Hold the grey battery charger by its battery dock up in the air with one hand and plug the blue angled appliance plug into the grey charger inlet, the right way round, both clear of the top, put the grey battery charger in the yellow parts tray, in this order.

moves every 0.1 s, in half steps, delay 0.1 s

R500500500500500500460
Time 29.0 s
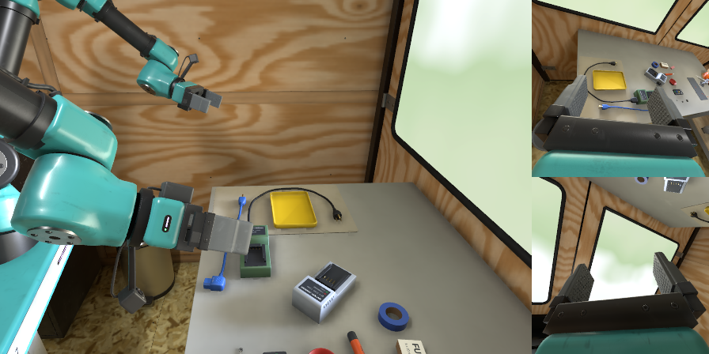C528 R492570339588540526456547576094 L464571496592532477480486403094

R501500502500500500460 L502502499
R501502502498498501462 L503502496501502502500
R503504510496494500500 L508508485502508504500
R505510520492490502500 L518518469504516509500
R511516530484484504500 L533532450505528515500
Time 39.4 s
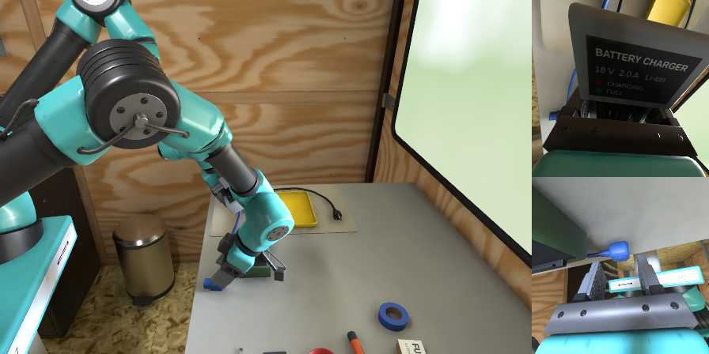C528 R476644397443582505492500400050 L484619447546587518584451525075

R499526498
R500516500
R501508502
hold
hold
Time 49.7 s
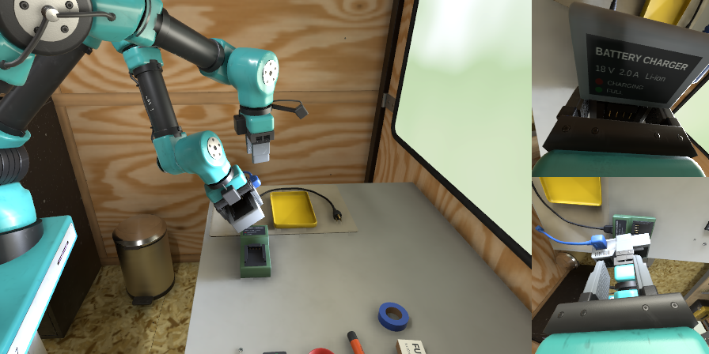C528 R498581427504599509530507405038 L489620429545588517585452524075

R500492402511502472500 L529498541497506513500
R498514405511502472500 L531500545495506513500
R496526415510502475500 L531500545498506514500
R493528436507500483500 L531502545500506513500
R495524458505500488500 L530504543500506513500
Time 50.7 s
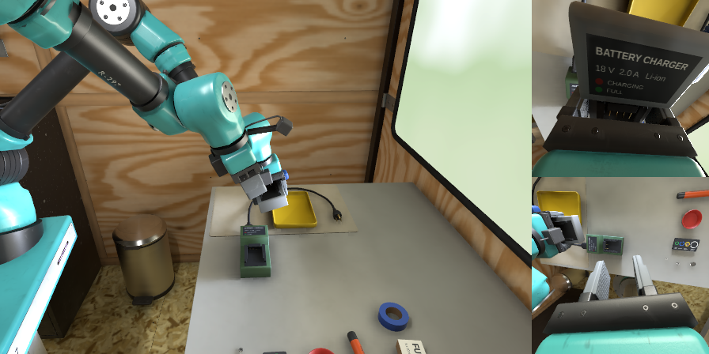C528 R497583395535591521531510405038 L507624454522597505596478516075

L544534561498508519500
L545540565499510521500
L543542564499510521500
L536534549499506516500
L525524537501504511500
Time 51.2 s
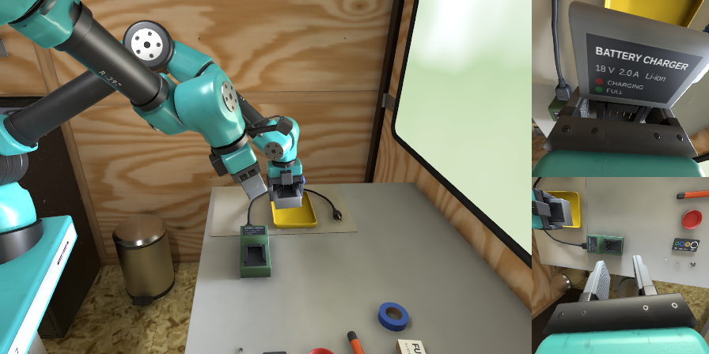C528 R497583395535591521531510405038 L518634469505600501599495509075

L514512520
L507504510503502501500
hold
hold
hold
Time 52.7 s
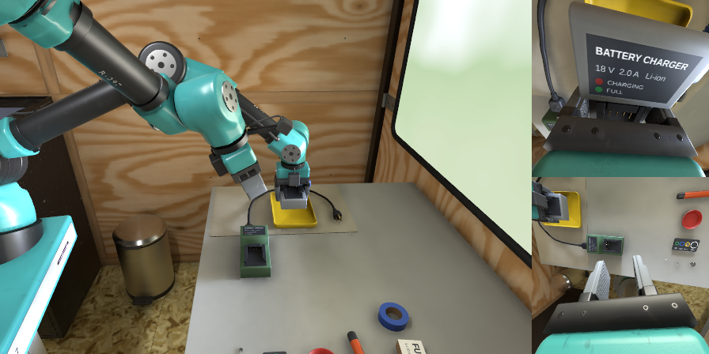C528 R497583395535591521531510405038 L521638474500600501600500507075

hold
hold
hold
hold
hold
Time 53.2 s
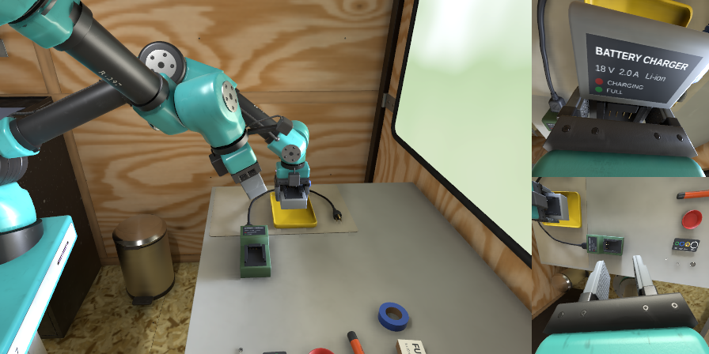C528 R497583395535591521531510405038 L521638474500600501600500507075

L500500500
L501504502
L499516503
L499528503
L498534501
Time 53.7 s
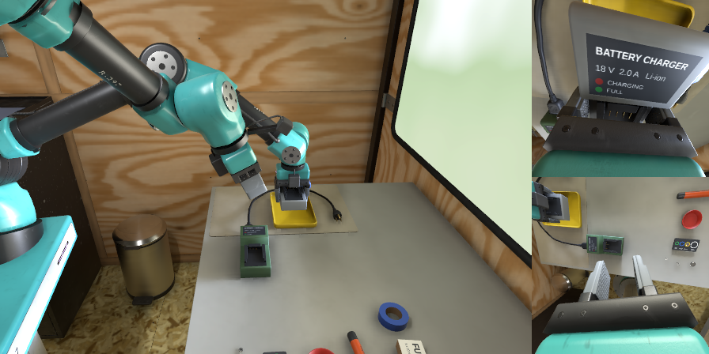C528 R497583395535591521531510405038 L521640475500600501600500507075

L498532501501502502500
L498528501
L499524503
L501518502
L500516500
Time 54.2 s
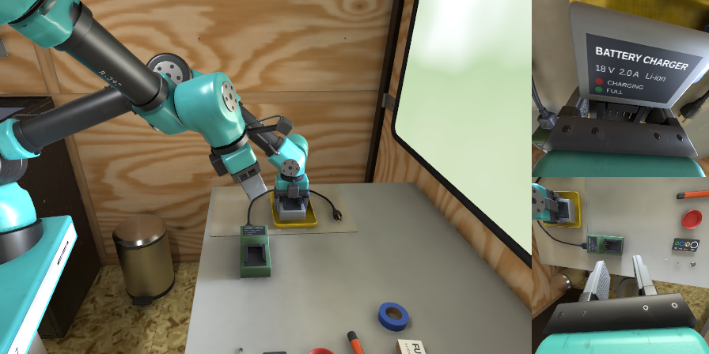C528 R497583395535591521531510405038 L521649475499600501600501506075

L500508500
L500504500
hold
hold
L500504500501500502500
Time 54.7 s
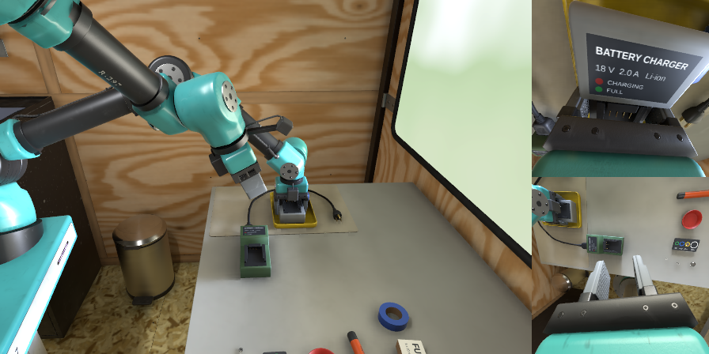C528 R497583395535591521531510405038 L521651475500600501600500506075

hold
L500498500500500500500
hold
hold
hold
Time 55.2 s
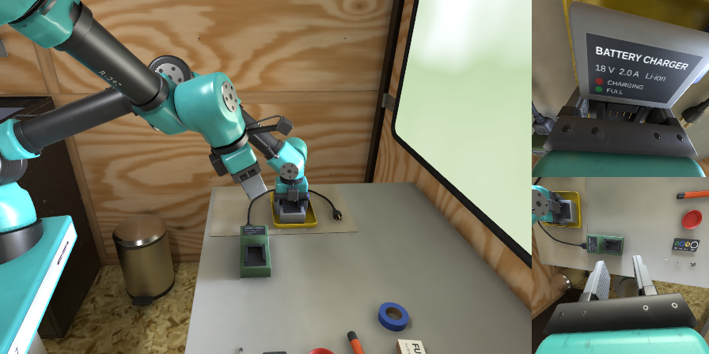C528 R497583395535591521531510405038 L521651475500600501600500506075

hold
hold
hold
hold
L500500500500500500510
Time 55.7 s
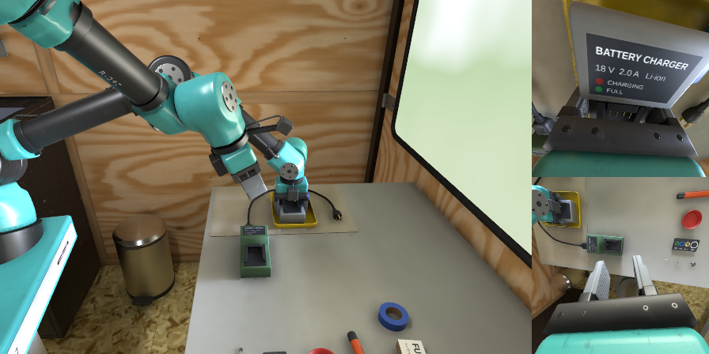C528 R497583395535591521531510405038 L521651475500600501600500506075

L500500500500500500507
hold
hold
hold
L500504500
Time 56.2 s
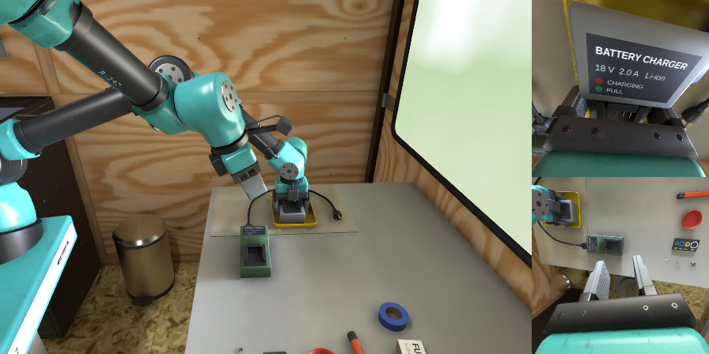C528 R497583395535591521531510405038 L521651475500600501600500506082

L500504500499500503500
hold
L502494499500500500508
L502482499
L500470500500500500507
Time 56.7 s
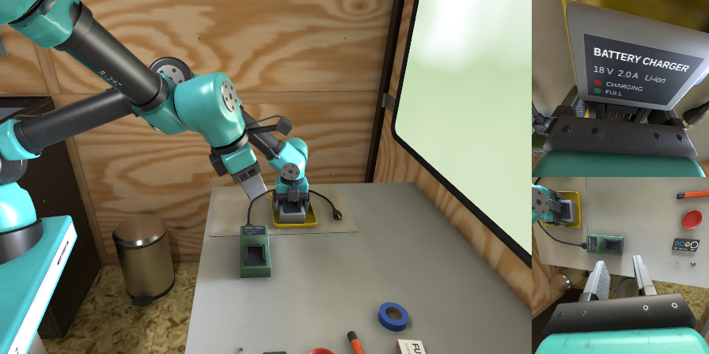C528 R497583395535591521531510405038 L521651475499600500600501506087

L498458501
L495446503501500497500
L487438509503500492500
L474430515506500486500
L461426521509500478500
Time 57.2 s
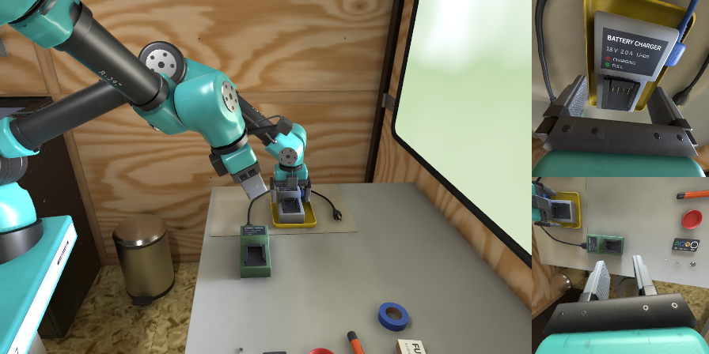C528 R497583395535591521531510405038 L520639476502600501600497506094

L453424528510500471500
L448428530511500468500
L450434529511500468500
L457440526509500473500
L465452520507500479500
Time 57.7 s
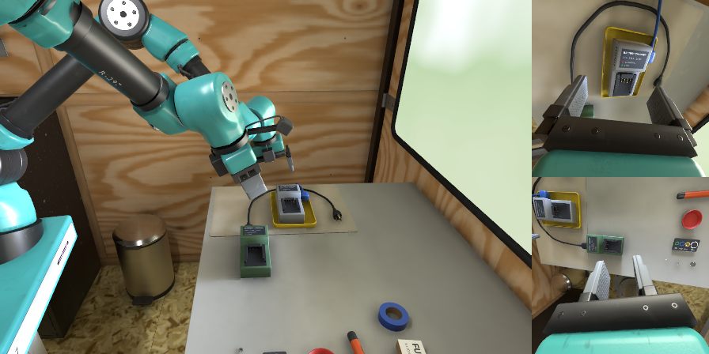C528 R497583395535591521531510405038 L507618483529595512595470505094

L474466515505500484500
L482478509502502490500
L491490504502502495500
L496496502501500497500
L500498500
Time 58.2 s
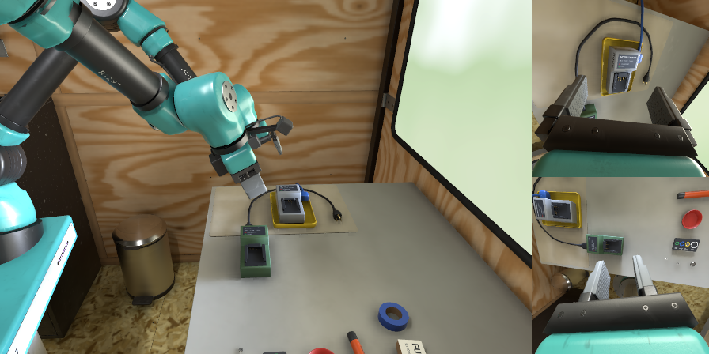C528 R497583395535591521531510405038 L501610486541590515591458502094

hold
hold
hold
hold
hold
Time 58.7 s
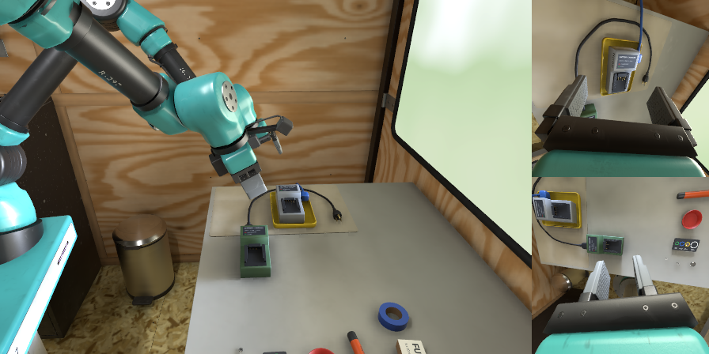C528 R497583395535591521531510405038 L501610486541590515591458502094

hold
hold
hold
hold
hold
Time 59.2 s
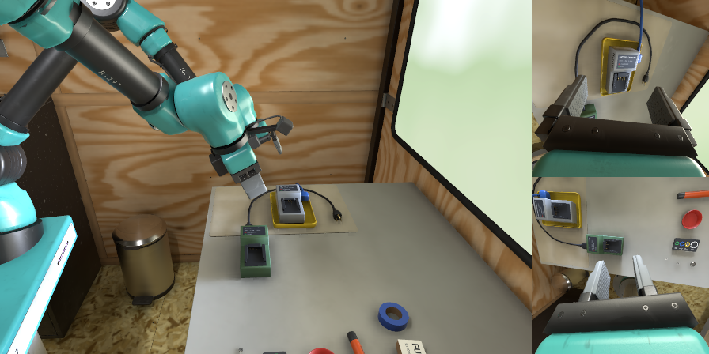C528 R497583395535591521531510405038 L501610486541590515591458502094

done
